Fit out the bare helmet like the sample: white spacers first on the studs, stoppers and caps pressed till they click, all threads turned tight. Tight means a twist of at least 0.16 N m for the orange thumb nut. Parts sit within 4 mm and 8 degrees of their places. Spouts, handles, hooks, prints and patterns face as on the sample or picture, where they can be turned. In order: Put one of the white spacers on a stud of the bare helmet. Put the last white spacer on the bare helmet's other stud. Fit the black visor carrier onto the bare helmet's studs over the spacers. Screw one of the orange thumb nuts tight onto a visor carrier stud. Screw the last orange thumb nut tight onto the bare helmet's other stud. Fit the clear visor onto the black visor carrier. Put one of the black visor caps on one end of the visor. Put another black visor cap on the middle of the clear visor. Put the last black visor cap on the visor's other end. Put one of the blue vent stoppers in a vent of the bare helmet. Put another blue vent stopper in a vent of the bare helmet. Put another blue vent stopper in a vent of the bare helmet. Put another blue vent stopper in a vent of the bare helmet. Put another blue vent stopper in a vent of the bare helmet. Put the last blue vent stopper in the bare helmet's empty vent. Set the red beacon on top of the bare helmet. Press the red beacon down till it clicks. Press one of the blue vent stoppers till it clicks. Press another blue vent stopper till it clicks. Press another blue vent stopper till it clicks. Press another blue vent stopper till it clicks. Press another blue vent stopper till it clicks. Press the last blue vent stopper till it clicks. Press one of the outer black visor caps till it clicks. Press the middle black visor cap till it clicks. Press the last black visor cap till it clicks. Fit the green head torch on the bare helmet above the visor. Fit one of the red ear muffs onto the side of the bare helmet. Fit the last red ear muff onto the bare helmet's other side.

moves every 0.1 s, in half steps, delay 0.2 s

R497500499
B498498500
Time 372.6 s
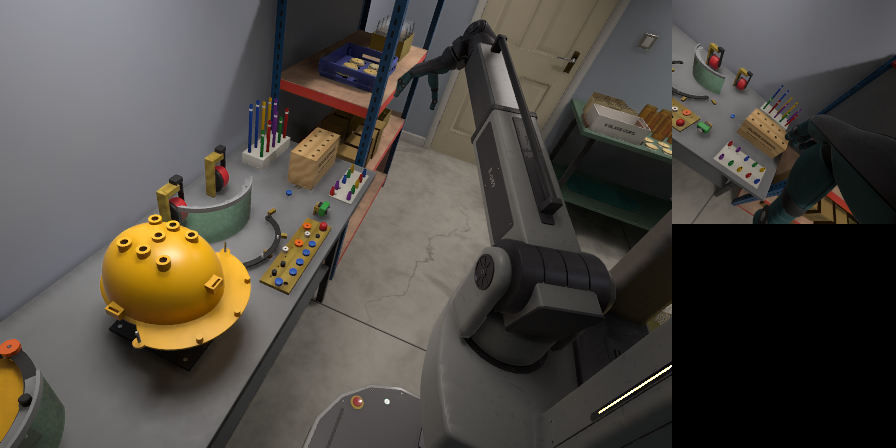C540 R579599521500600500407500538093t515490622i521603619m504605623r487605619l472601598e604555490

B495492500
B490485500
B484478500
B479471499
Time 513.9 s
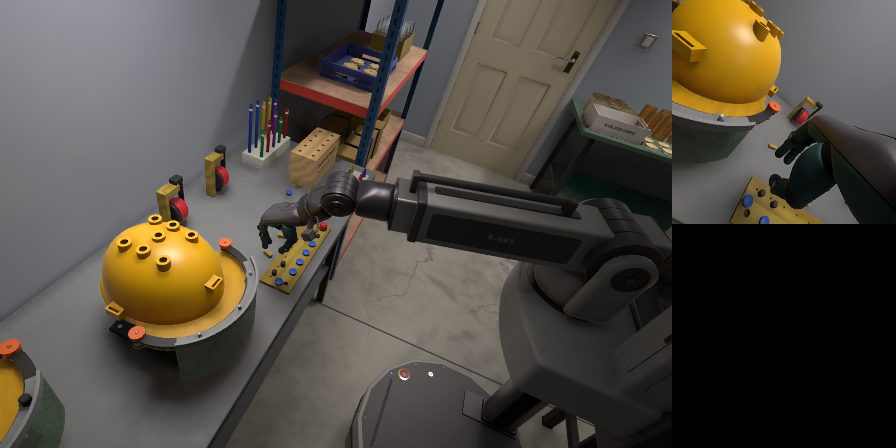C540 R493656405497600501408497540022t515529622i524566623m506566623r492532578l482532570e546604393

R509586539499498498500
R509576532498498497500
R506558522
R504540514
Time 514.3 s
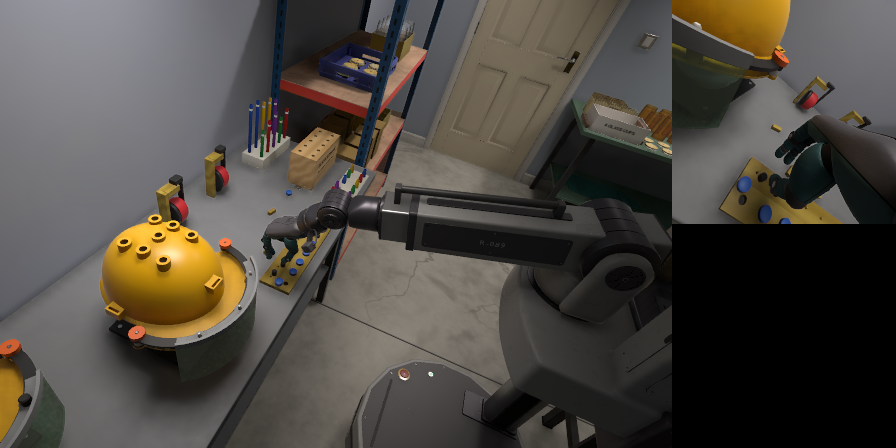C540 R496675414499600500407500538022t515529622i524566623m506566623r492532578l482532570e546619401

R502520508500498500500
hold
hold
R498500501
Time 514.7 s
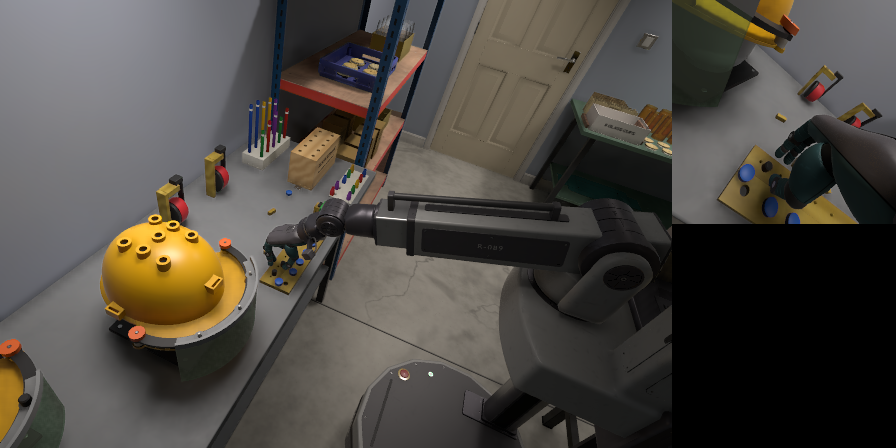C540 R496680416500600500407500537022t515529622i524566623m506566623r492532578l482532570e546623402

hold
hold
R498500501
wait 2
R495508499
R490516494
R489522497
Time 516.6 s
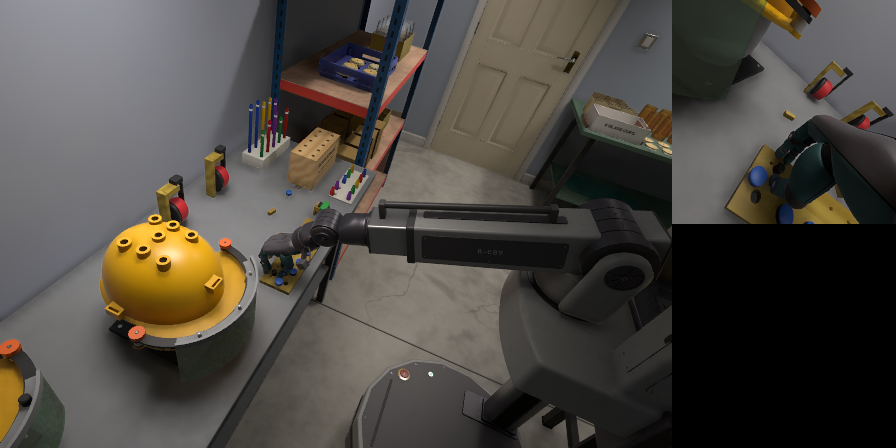C540 R494687414500600500407500537022t515529622i524566623m506566623r492532578l482532570e544629401

Rt500504500i500495499m500495500
Rt500504500i500496499m500495500
Rm500495500
Rt500499500m500499500
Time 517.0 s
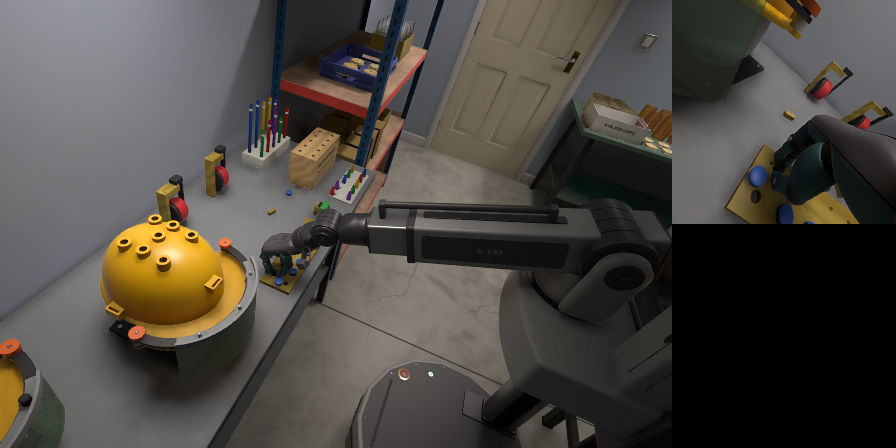C540 R494687414500600500407500537011t515534622i524560622m506560623r492532578l482532570e544629401

Ri500501500
hold
hold
hold
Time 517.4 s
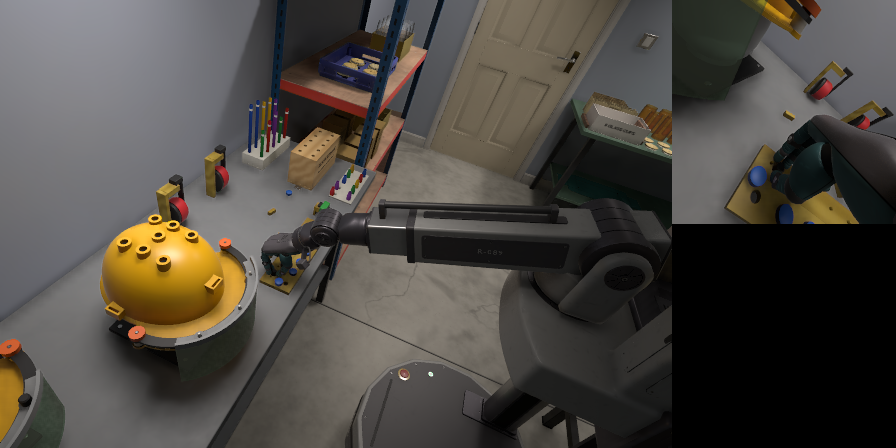C540 R494687414500600500407500537010t515533622i524559622m506559623r492532578l482532570e544629401

Rt500505499i500503501m500497499
Rt501508498i500502500m500496498r500499496l501500497
Rt500506498i500502500l501499496
Rt500504499i499500500r500499496
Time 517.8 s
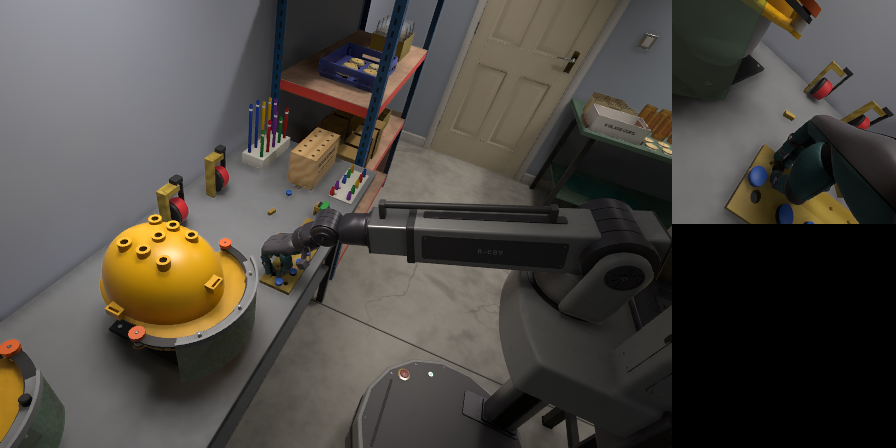C540 R494687414500600500407500537009t515535622i524561623m506559623r492532577l482532569e544629401

Rm500495498r500499496l501499496
Ri500499500r500499496
Rt499504499r500499496l501500497
Rr500499496l501500498
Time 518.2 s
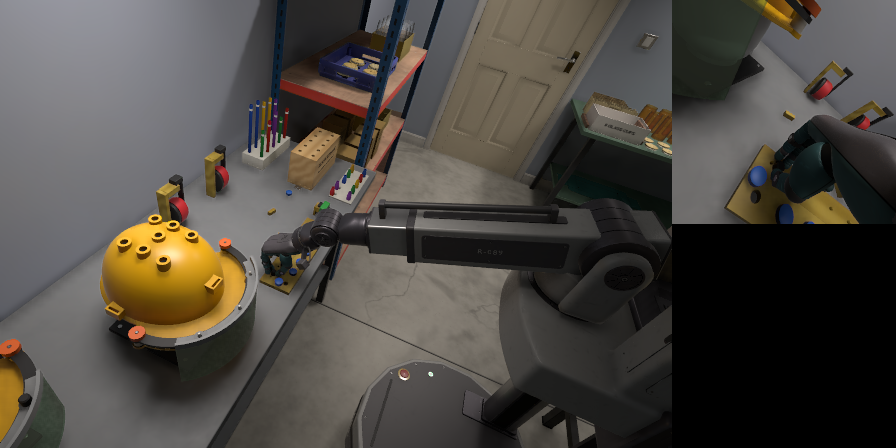C540 R494687414500600500407500537009t516536622i523562622m507558623r492530572l483531564e544629401

Rt500506498r500499496l501500498
R499490503r500500496
R500478500l501500499
R499462491500496500500i500499500r499500497l501500499
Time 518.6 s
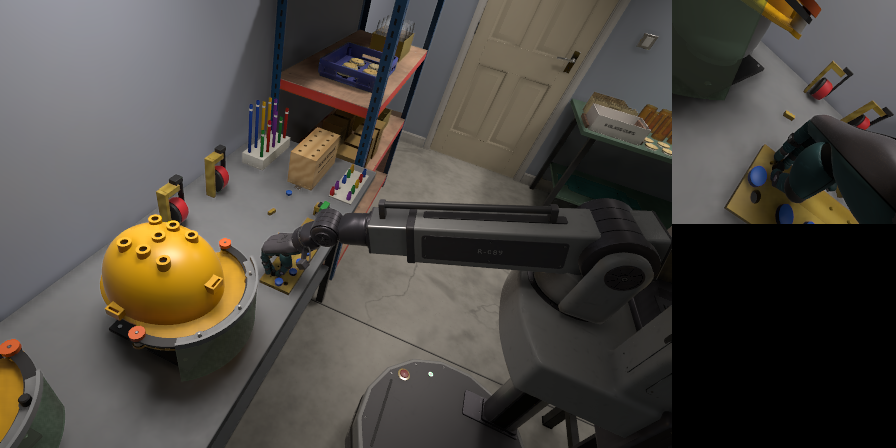C540 R494686414500600500407500537008t516536622i523561622m507558623r492529569l483531561e544628402

R499446482500490500500m499495498r499500497
R498430469497486499500t499506498r500500497l500500499
R498418457496482500500t499507498m499494498r500500497
R498414450496482500500t499508498i500499500r500500496l501501499
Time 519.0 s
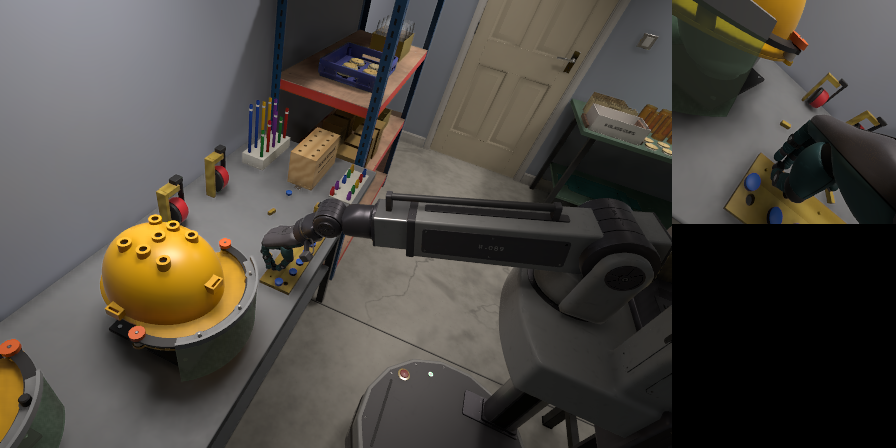C540 R494675410500600499405500531007t516537621i523560622m506558623r492529567l483530559e544619399

R496414446496482500500t500508497i499498499m500493497
R497416444496480500500t500509496m500492496l501500499
R496418442496480500500t499510496i499497499m500490496
R493420437496482500500
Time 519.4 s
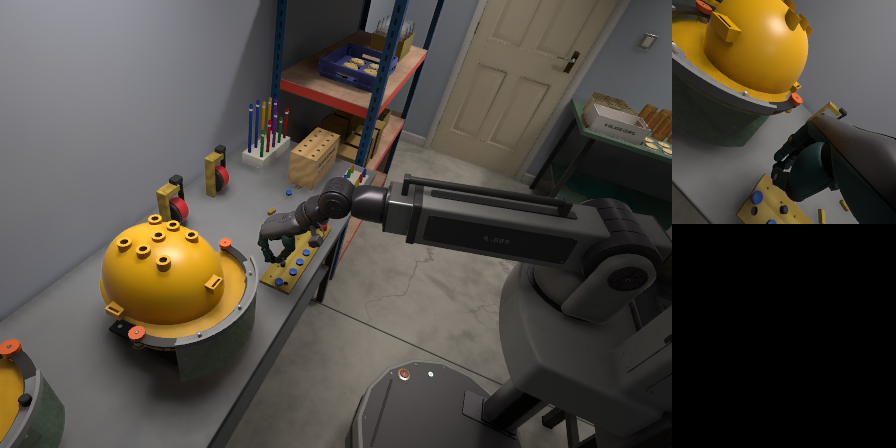C540 R493656398500600497401500517006t516538621i523560622m506558623r492529564l483531557e546603394

R491424433498482501500i500497500m500491497
R487430427500480500500
R484438421500480500500
R475454419500482500500
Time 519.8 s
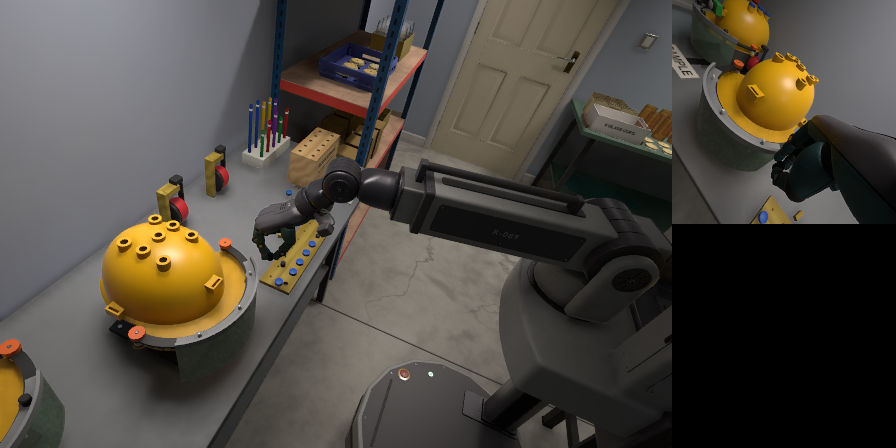C540 R492639382500600497400500502006t516537621i523559622m507558624r492529564l483531557e544589385

R467472417503482501500
R459494415503482501500
R452510415503482501500
R445526419500482500500
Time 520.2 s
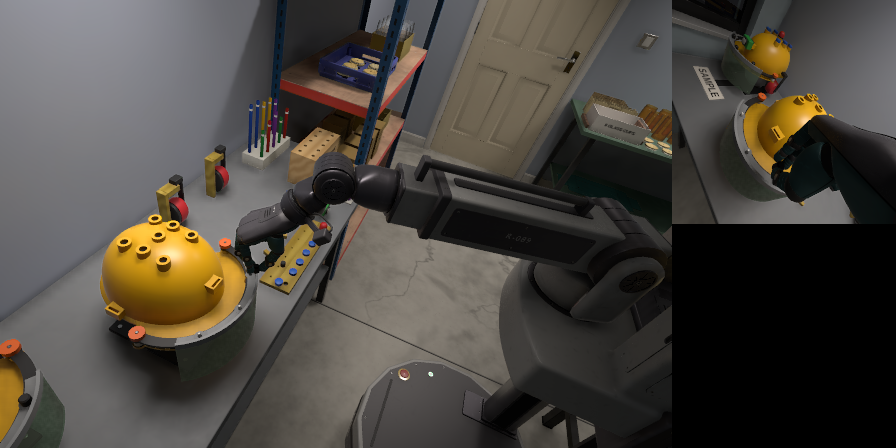C540 R485632363500600499401500488006t516537621i523559622m507558624r492529564l483531557e537584371

R442536425500484500500
R446540437498490501500
R452536447
R464528463
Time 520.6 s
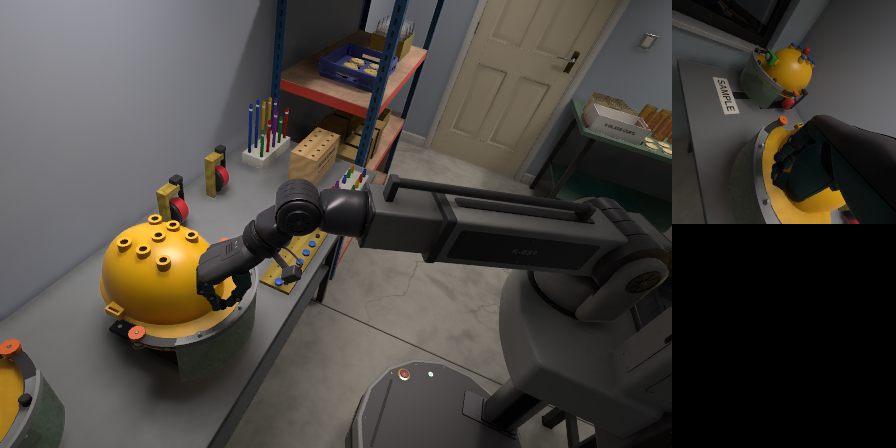C540 R473639346501600500403501477006t516537621i523559622m507558624r492529564l483531557e524589359

R476518479
R488510491t498508498i500499500
Rt497506498i500501500m499492496
hold
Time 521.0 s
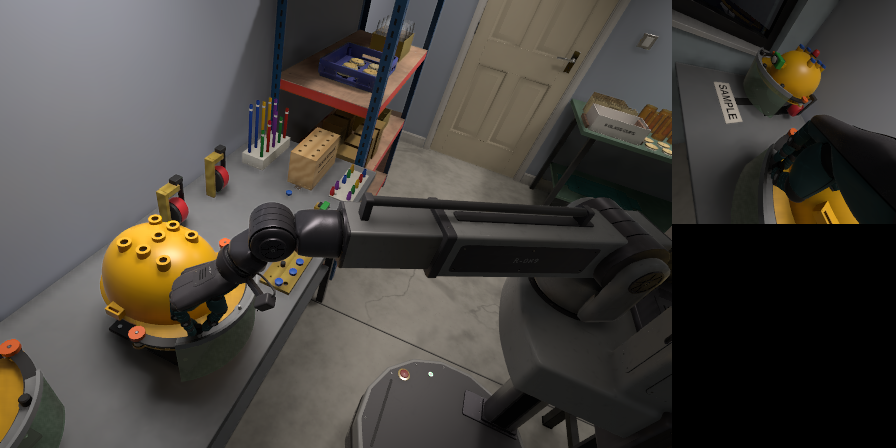C540 R468643340500600500403500477006t516537622i523559622m507558624r492529564l483531557e518593354

hold
Ri500499500m500493497
hold
R500498504
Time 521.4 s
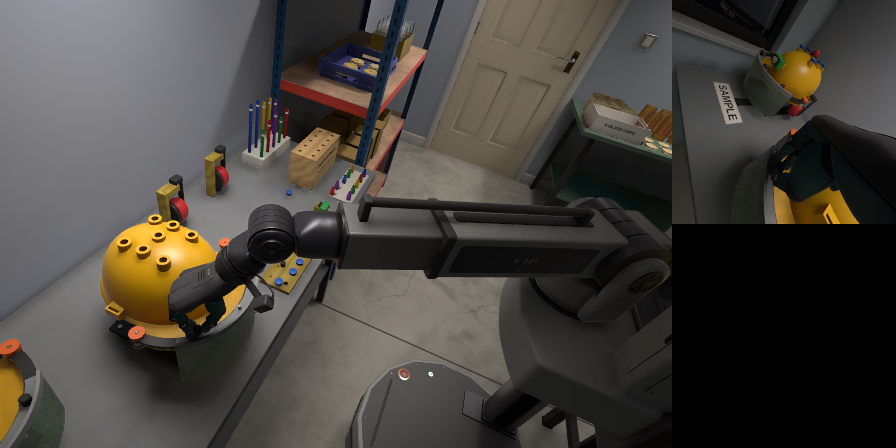C540 R468643340500600500403500477007t515536622i523560622m506557623r492529564l483531557e518593354

Rt499508497i500499500
Rt499509497
hold
Rm499492497
Rt500509497i500499500m499492496
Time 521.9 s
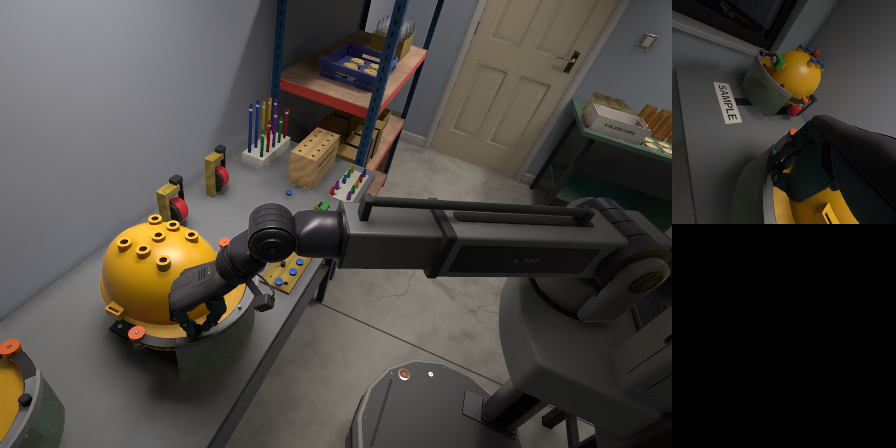C540 R468643340500600500403500477007t515536622i523559622m507558623r492529564l483531557e518593355

R501504502m499491496
R502506503t500509497i499498500
R502508503t499510496
R499508503
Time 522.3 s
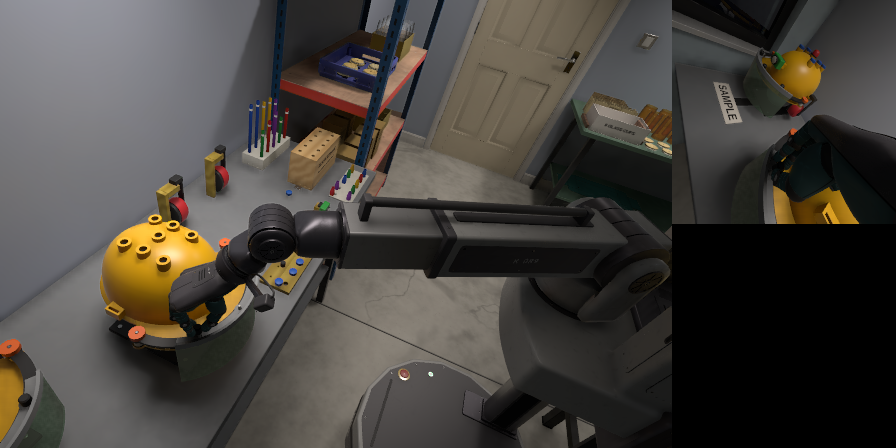C540 R468644340500600500403500477006t515537622i523559622m506557623r492529564l483531557e518594355

R499508503
R499508503t499507498i501500500m500493497
R499508503
R501510502
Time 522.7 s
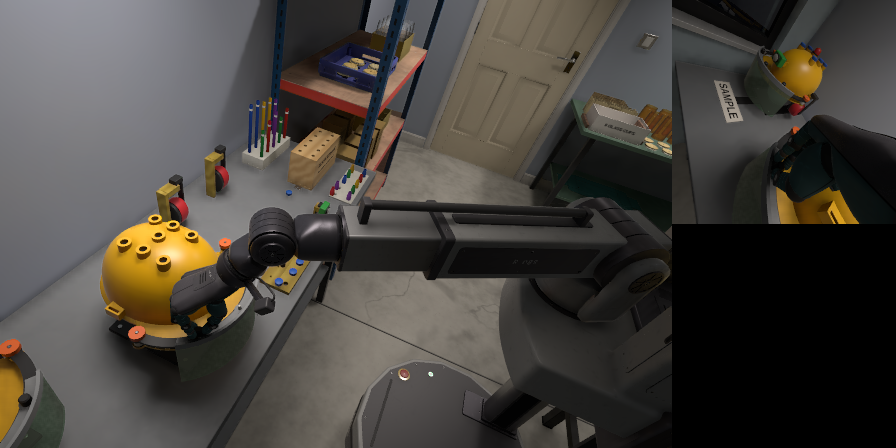C540 R468646340500600500403500477006t515537622i523559622m506557623r492529564l483531557e519595355

Rt499508497i499500500
Rt499509497i499499500m499492496
R499500503t500510496i499498500m499491496
hold
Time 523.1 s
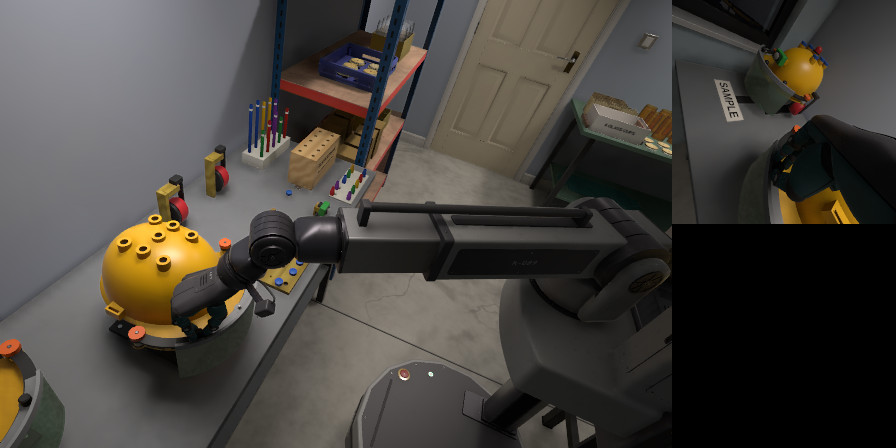C540 R468647340500600499403500477006t515537622i523559622m507558623r492529564l483531557e519596355

hold
hold
hold
hold
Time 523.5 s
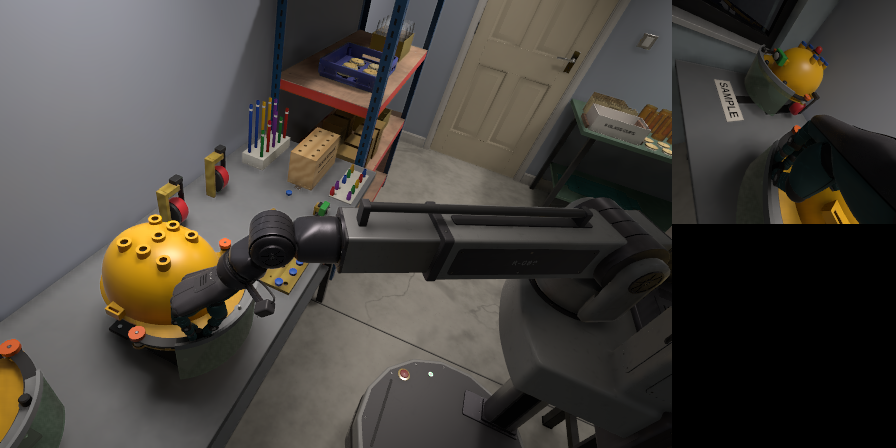C540 R468647340500600499403500477006t515537622i523559622m506557623r492529564l483531557e519596355

Rt500505498i500499500m500495498
Rt500499500i500499500m500499500r500500501l500500501
Ri500501500m500501500r500501500l499500500
Rr500500499l501500500
Rt500499500i500502500m500501499r500500499l501500500
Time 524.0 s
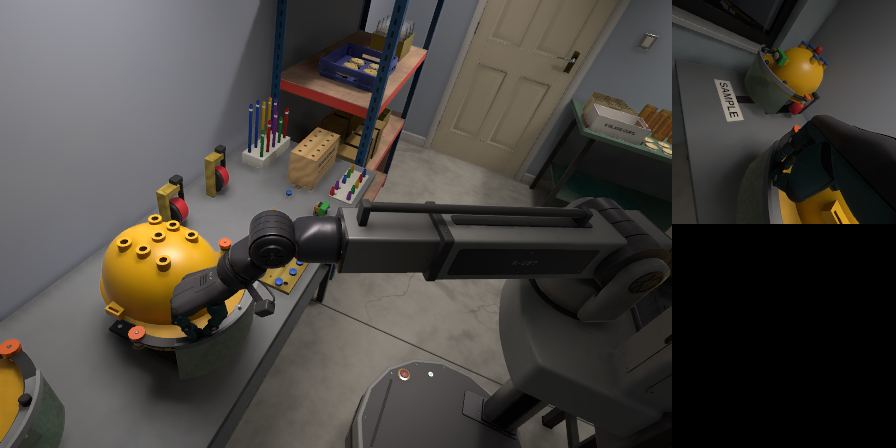C540 R468647340500600499403500477007t515536622i523559622m506558624r492529564l483531557e519596355

Rt500498500i500502500m500501499
Rt500494500i500506500m500505499r500500501l500500501
Rt500491500i500509500m500508499r499499505l500500502
Rt500490501i500508500m500505500r499499507l500501508
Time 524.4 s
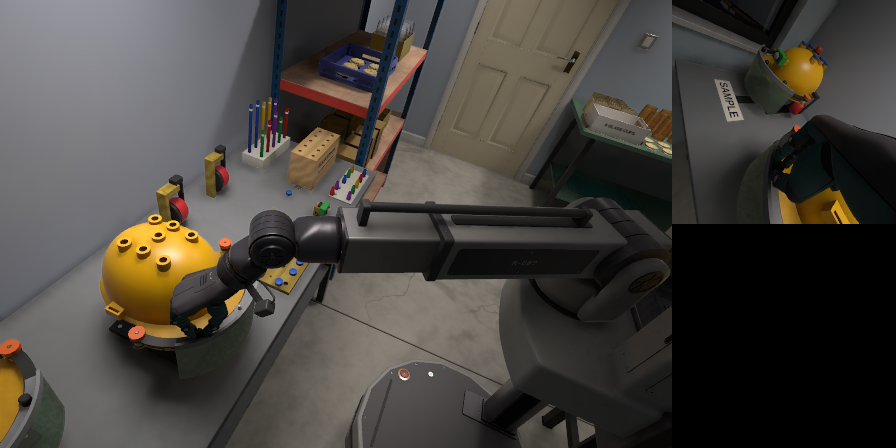C540 R468647340500600500403500477009t515536621i523560622m506560623r493529564l483531557e519596355

Rt501490501i501502499r499501509l500500506
R501492502i501499500r500502507
R501480502t501492502r500502505l500500505
R502464503500506500500t502494502i500499500r500502504l500502507
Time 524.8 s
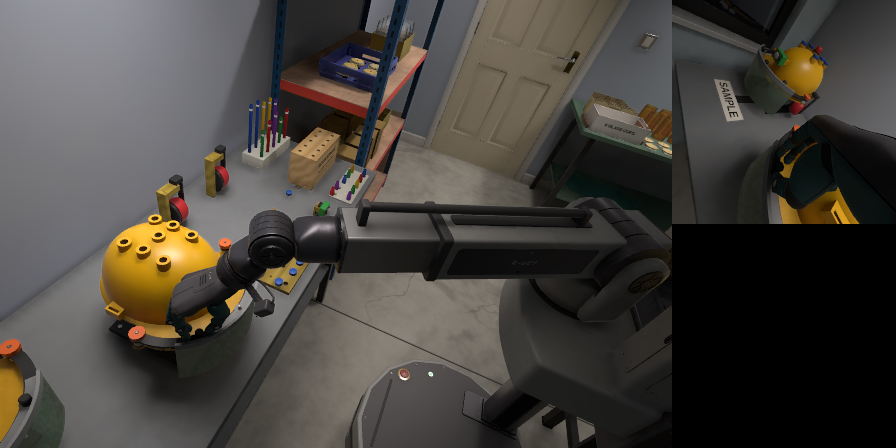C540 R468646340500600500403500477022t514530621i523568623m506566623r492529573l482531563e518595355

R504450511500514500500
R513444525500522500500t500504500
R523440547500528500500t500506499
R531446568500534500500l500500501
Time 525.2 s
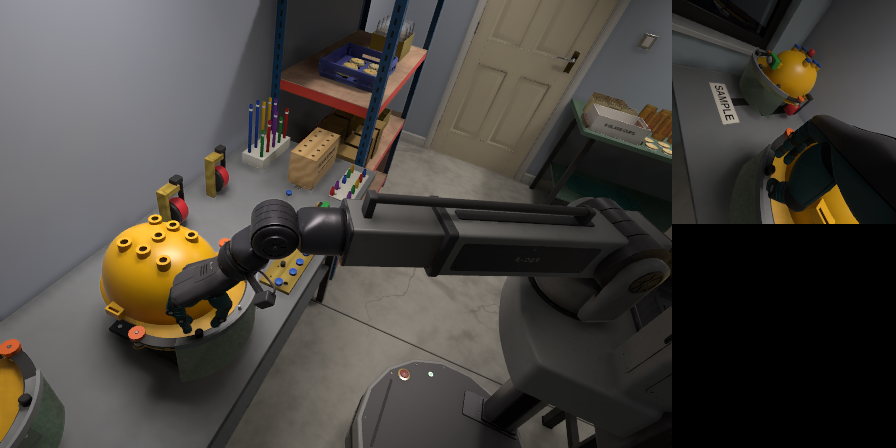C540 R469638342500600500401500484028t516523623i524566623m506566623r492532578l482532569e521587355

R536460581502536499500t500503500
R539478589502536499500
R539498593502536499500
R537512594502536499500
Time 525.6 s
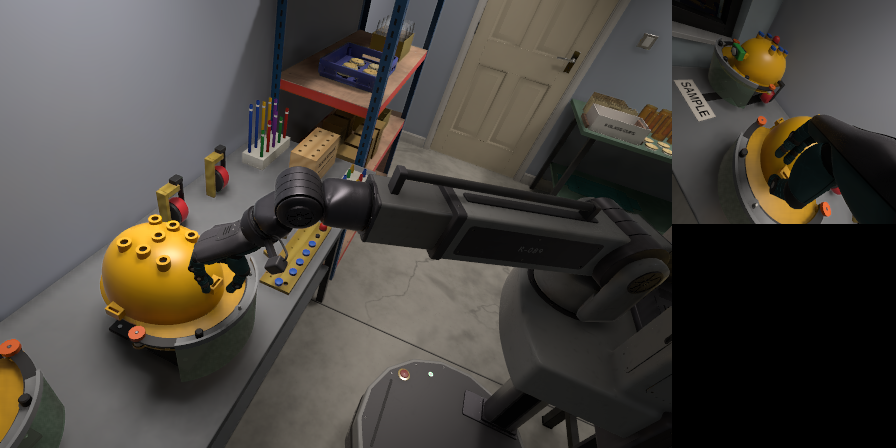C540 R476628357500600500400500510022t516529622i524566623m506566623r492532578l482532570e530580362

R536526592502536499500
R532540590502536499500
R530550587502538499500
R527556581502538499500
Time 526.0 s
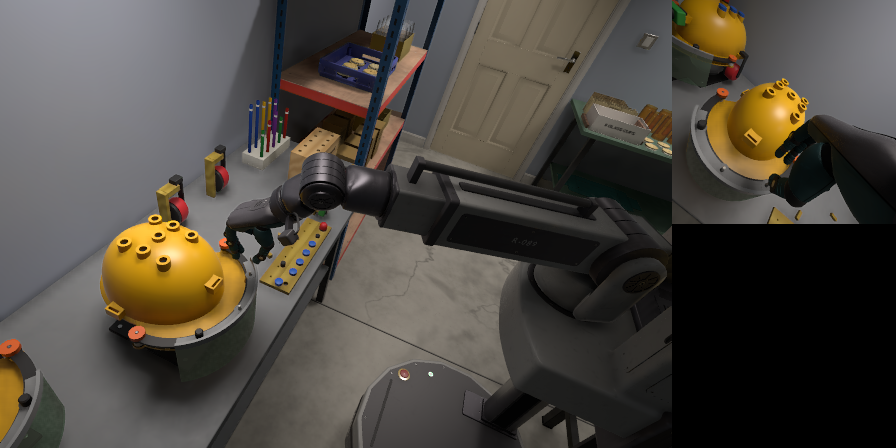C540 R484631377500600500407500536022t516529622i524566623m506566623r492532578l482532570e537584372

R525564578502536499500
R525570574502536499500
R523572570500536500500
R522576568500536500500
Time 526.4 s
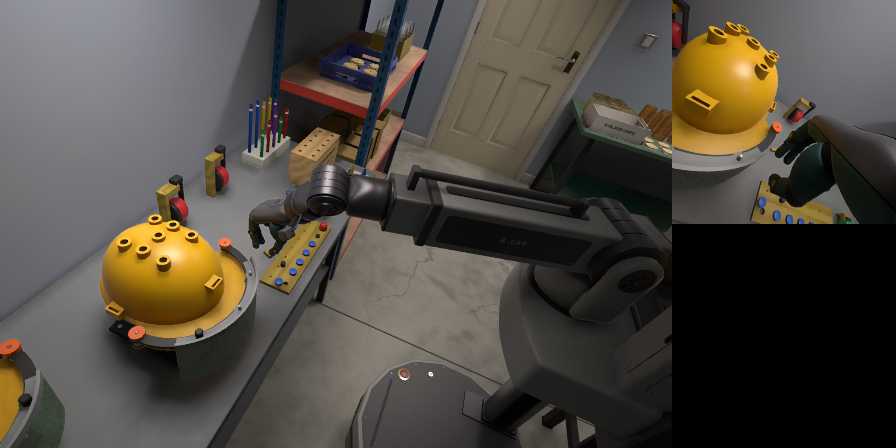C540 R490644394501600500421500561022t516529622i524566623m506566623r492532578l482532570e539595379

R522578564500536500500
R522580564500538500500
R521580562500536500500
R520576558500534500500
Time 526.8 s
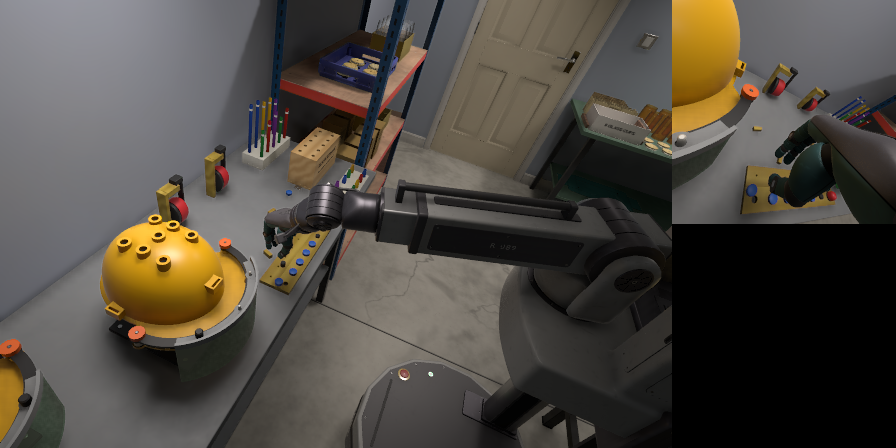C540 R495660408500600499440500580022t516529622i524566623m506566623r492532578l482532570e539609386

R519570552502532499500
R516556542502526499500
R510538529500518500500
R507522517500510500500
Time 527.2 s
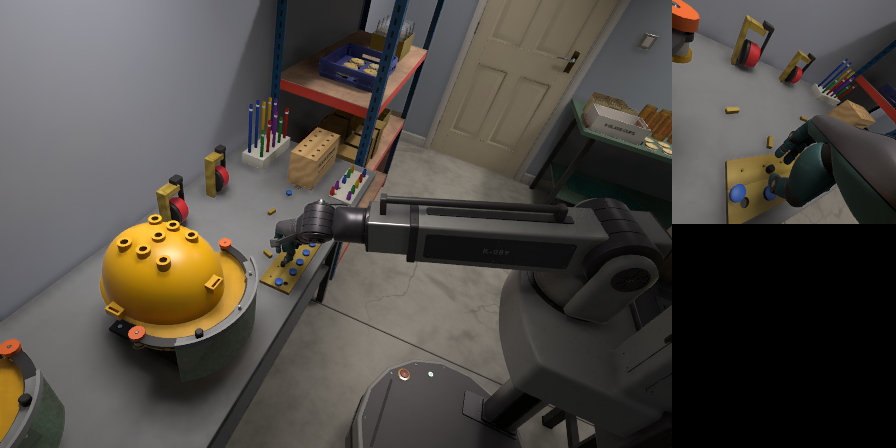C540 R500676420500600500462500593022t516529622i524566623m506566623r492532578l482532570e537621392

R503508510
hold
hold
hold
